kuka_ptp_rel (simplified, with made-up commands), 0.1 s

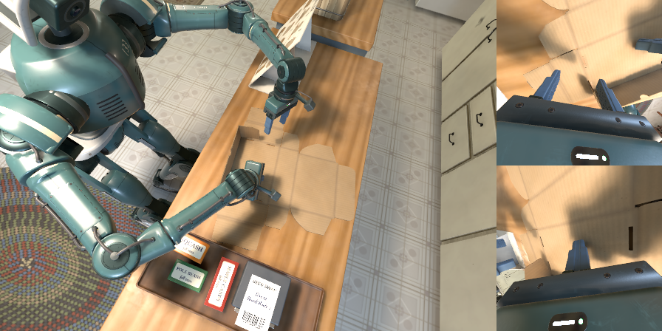R joints 74 31 -84 89 86 -52 52, 535 -11 17, 20 56 -81, 10 -83 -55, 0. L joints 87 37 -82 85 92 -88 19, 528 161 87, 1 -16 -99, -48 -87 13, 69. Torso joints 303. Base. Camera 543 -373 762, -7 46 -88, 95 31 9

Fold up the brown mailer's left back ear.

L: PTP_REL {A1 -0.59, A2 -1.92, A3 -0.49, A4 -5.03, A5 -1.09, A6 0.13, A7 5.03}
